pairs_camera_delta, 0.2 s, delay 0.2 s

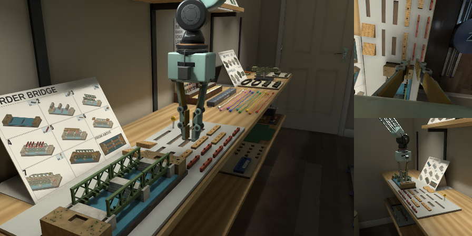R 42 44 892, -1 96 27, 89 13 -43, 19. Camera 430, 0 -96 -29

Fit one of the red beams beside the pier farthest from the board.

position x=+12 y=+46 z=+36 rotation rx=+1.0 ry=+0.1 rz=-0.3 grip=+3
